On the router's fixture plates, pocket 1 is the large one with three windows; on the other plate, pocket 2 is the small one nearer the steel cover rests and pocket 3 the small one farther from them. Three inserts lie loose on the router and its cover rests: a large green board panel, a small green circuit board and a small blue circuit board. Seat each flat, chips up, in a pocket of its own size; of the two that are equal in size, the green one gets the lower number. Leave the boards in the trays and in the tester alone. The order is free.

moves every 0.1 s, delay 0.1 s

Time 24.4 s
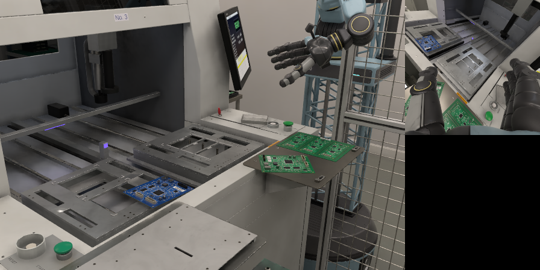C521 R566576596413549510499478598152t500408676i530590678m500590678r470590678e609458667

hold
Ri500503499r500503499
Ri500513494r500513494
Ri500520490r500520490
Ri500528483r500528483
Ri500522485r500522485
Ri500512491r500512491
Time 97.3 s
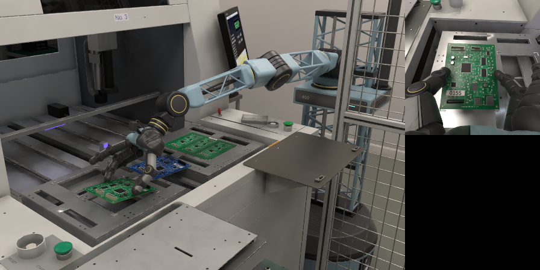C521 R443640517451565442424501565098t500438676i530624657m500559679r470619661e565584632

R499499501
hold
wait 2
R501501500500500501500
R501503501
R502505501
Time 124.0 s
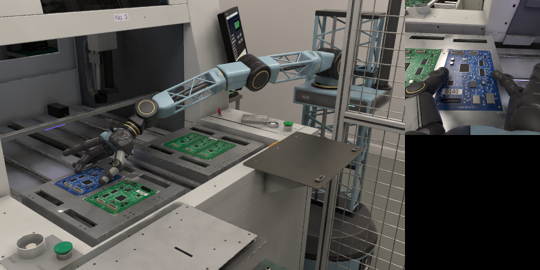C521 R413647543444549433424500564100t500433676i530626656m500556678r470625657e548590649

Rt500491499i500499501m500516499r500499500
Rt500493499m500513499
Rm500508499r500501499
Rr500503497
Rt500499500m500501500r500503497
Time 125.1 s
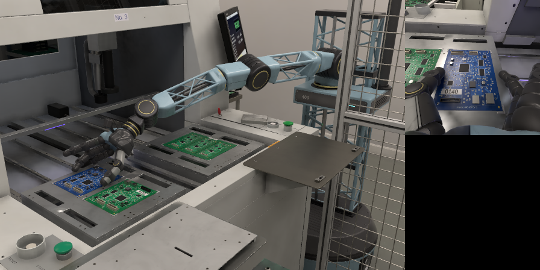C521 R413647543444549433424500564122t500425675i530625657m500571678r470620661e548590649

hold
Rt500502501r500503497
R500497500t500496501m500505500
R500493500t500491500m500509500r500503497
R502488500t500488500m500511500r500503497
R504484501501500499500m500510500r500503497
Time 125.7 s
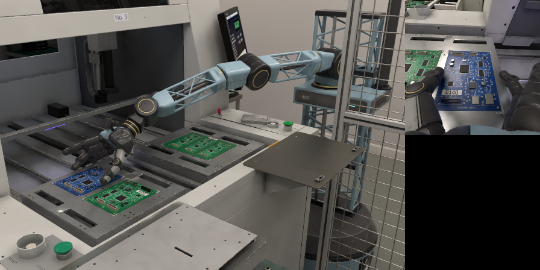C521 R413645543444549433424500564130t500421676i530625657m500575678r470618663e548589649

R508480504502501498500m500506500r500503497
R514476507504501498500t500499500r500504496
R522472510504501497500e522442488
R529468512505501496500r500506495
R531468515505502496500
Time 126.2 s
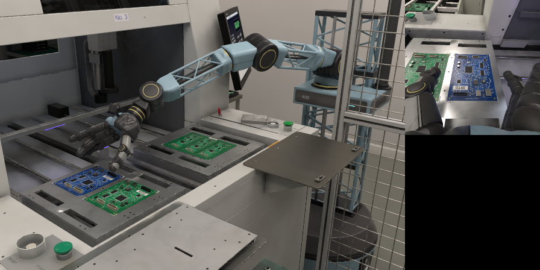C521 R420634546445554436424500565144t500415676i530625657m500583678r470615665e554570646

R532468516505502496500
R531473516505502496500r500505496
R529476514505502496500r500505496
R526480513505501496500r500505496
R523483512505501496500r500505496
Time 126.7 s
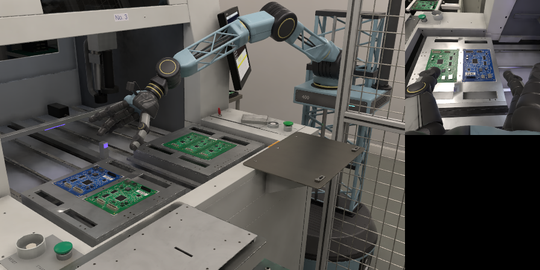C521 R435619554446561442427500568145t500415676i530625657m500583678r470621660e569541645

R520488511504501497500
R518492508503501498500
R514498507502501498500
R509504504502501498500r500502498e509497494
R504506502e505502494
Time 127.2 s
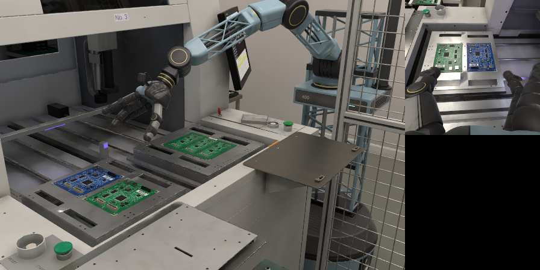C521 R445615558448566446428500569145t500415676i530625657m500583678r470623659e578530644

hold
hold
Rr500503497
hold
hold
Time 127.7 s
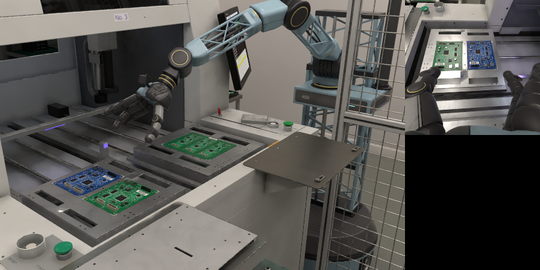C521 R445617559448567446428500569145t500415676i530625657m500583678r470623659e579531643

R500500501
hold
hold
hold
hold
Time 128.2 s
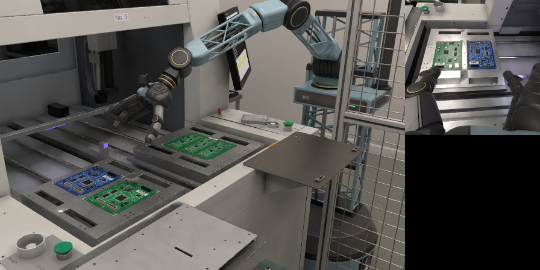C521 R445617559448567446428500569145t500415676i530625657m500583678r470622659e579530643

done
